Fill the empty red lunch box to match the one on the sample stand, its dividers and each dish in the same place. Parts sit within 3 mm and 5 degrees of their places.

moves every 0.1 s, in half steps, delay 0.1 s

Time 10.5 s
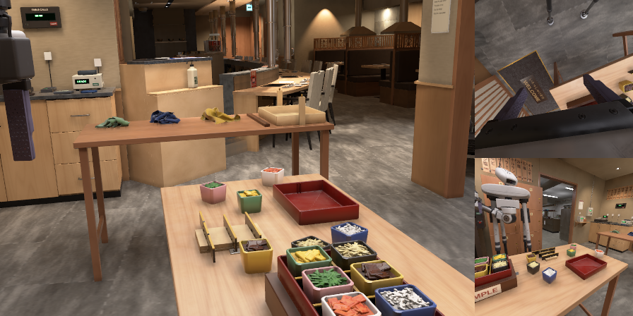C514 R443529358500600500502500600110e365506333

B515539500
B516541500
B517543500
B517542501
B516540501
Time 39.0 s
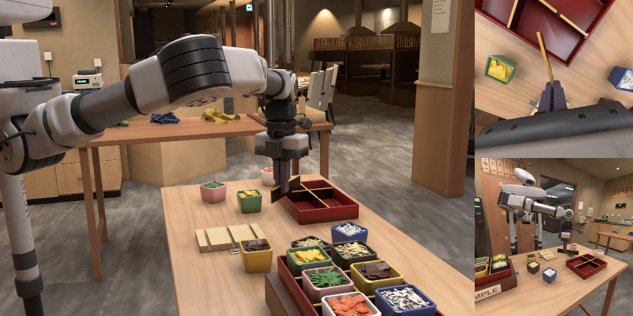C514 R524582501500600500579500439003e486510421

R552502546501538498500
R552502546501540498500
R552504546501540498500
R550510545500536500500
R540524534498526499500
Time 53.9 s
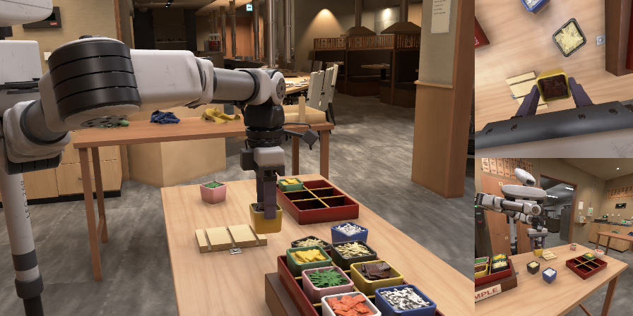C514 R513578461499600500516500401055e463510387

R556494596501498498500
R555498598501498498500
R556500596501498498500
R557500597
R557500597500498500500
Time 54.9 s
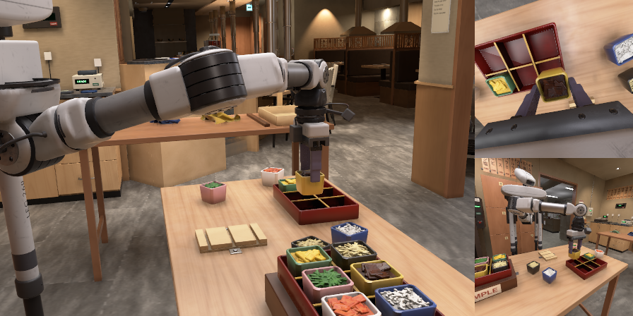C514 R541577510499600500519500402055e492516436

R555502593501498498500
R548506581
R538508563
R524506534501498498500
R510502510
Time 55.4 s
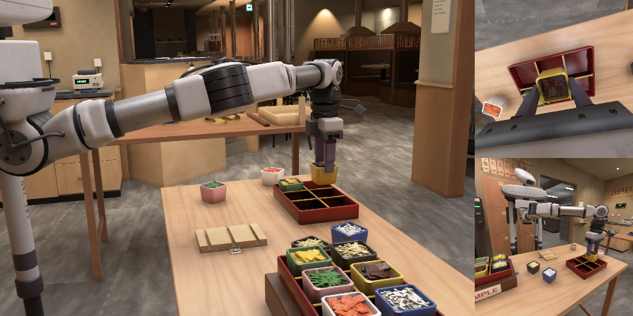C514 R552578529499600500520500402055e494521460

hold
hold
hold
R503520499498500499500
R504542500
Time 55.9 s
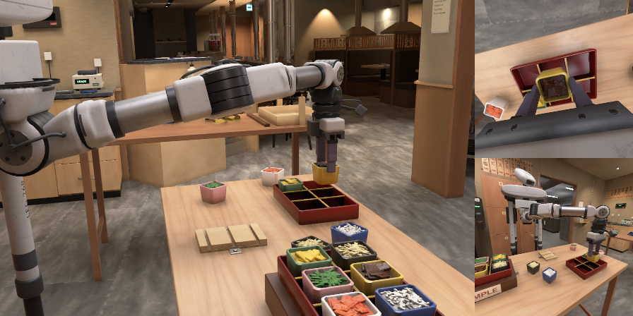C514 R552579528500600500521500402055e494521460

R504562500498502499500
R502562501
R498548499500500500500
R500530500500500500510
R500512500500500500509
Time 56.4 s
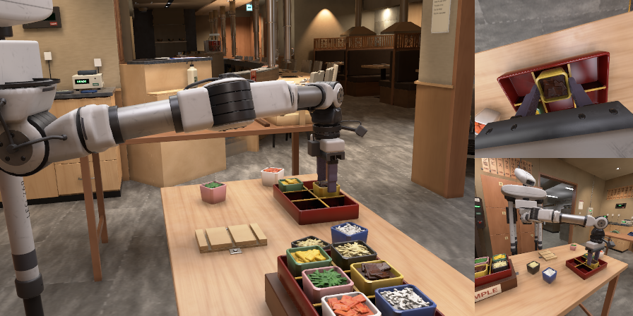C514 R553592528500600499520499402055e495528460

R500504500
hold
hold
hold
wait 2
R499474502
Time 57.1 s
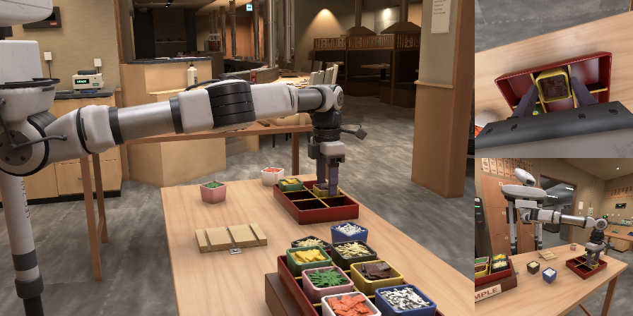C514 R553593528500600500520499402064e495528460

R495452509500502500510
R476454537500512500500
R455478567500526500500
R443496585500534500500
R443500585500538500500
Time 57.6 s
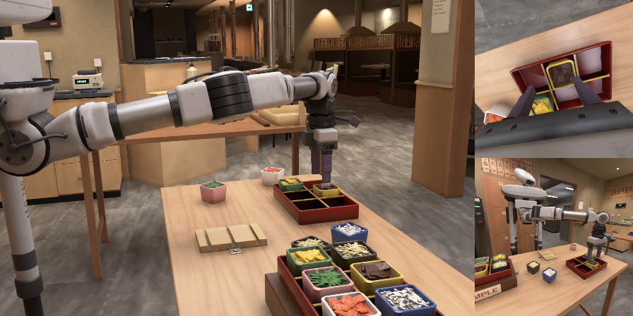C514 R547585537500600500509500400074e493524466

R444500583500538500500
R444500583500538500500
R443500585502538501500
R444500586502538501500
R444500586500538500500
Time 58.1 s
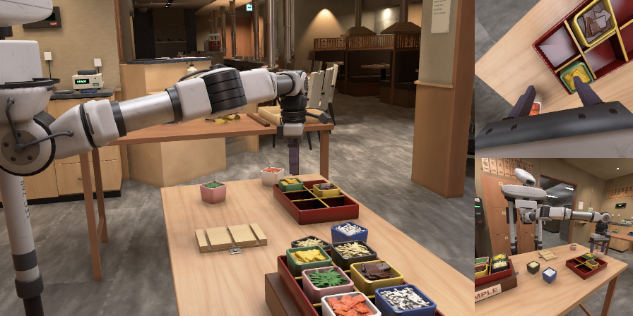C514 R533585558500600500476500403074e489524481

R444504583500536500500
R450508571500530500500
R463514553500522500500
R480510530
hold
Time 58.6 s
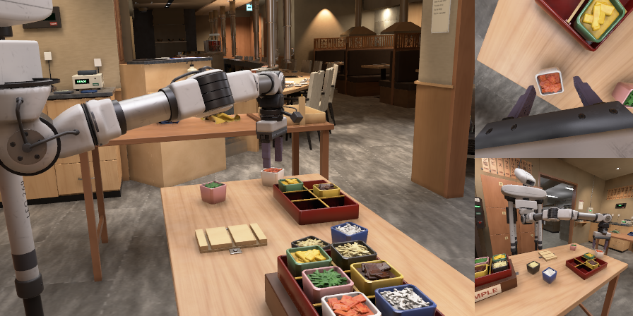C514 R522587575500600499452499412074e484525494

R502500501503500499500
R501500498
hold
hold
R506516501500502500495
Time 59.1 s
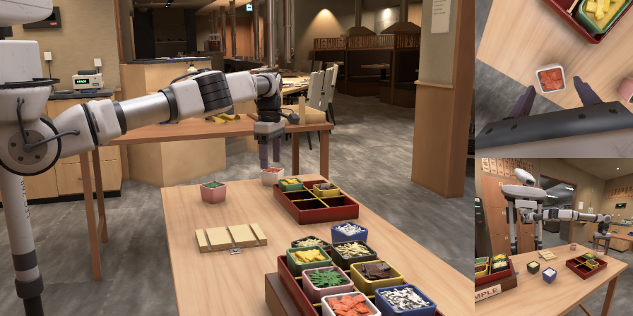C514 R521587576500600500451500413074e483526494

R511530501500504500500
R509536500
R504528500
hold
R500504500
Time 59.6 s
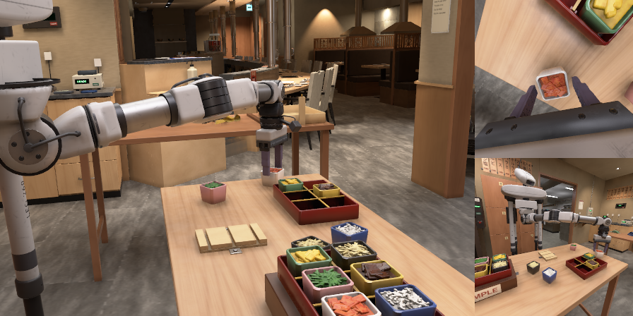C514 R522593577500600500450500414069e483529495

hold
R500500500500500500482
hold
hold
hold
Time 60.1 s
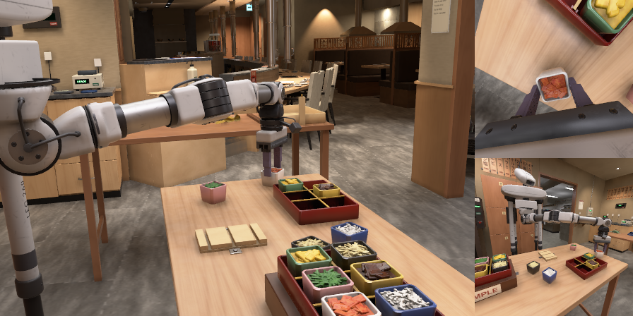C514 R522594577500600500450500414055e483529495

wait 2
R501474498
R502446492500498500500
R509424468500488500500
R513424441500476500500
R522442413500468500500
R524466401499466502500
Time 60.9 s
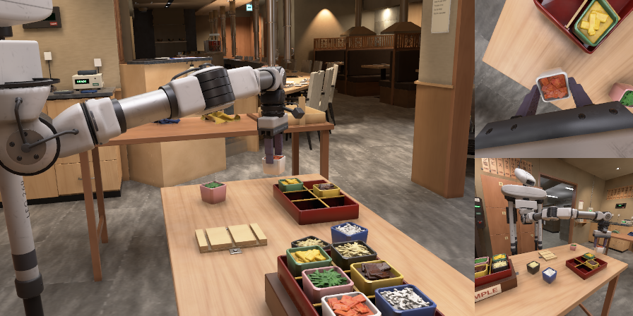C514 R524580569500600500459501409055e487520484

R526486393497468501500
R526494393499468502500
R526498390500468500500
R526500390500468500500
R526500390500468500500
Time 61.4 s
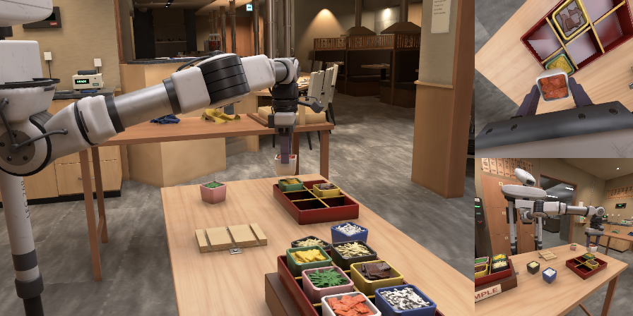C514 R531577542500600500487500401055e493516457

R527500391499468502500
R527500391499468502500
R525500395499470502500
R523504407500476500500
R517506427498482499500
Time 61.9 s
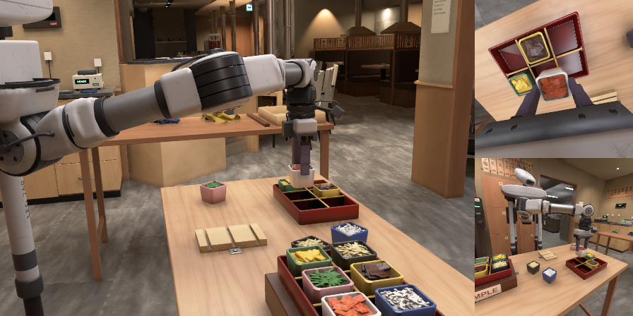C514 R537577515500600500514500401055e492516435

R509506459
R503502486
R501500498500500500500
hold
hold
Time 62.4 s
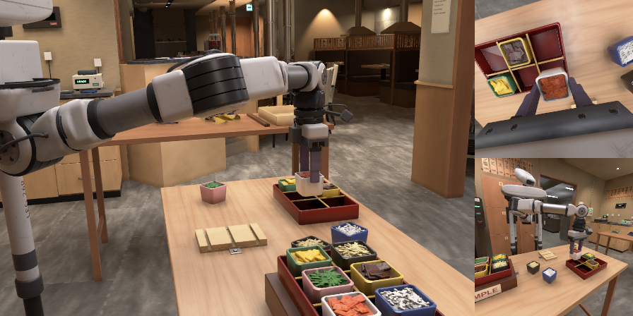C514 R539578507500600500520500402055e491516431

hold
R499520502
R499542502499500502500
R499562502
R500562500
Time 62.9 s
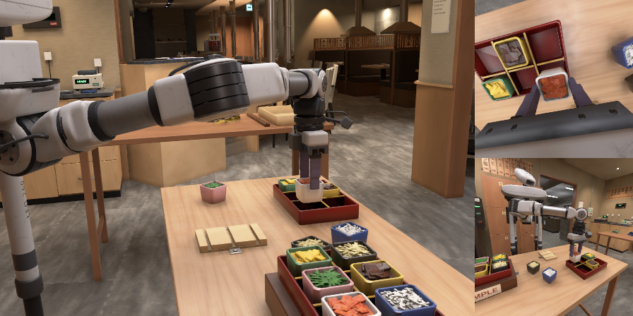C514 R539585507499600499520499402055e492520431

R500550500
R500532500500500500510
R500514500500500500509
hold
hold
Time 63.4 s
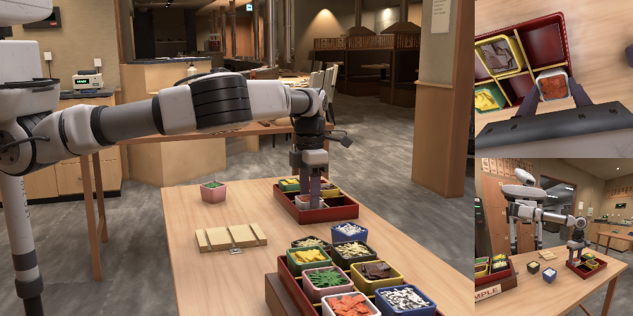C514 R539593507499600499520500402057e493523431

hold
hold
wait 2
R499476502
R500454496500498500510
R511454465501492498500
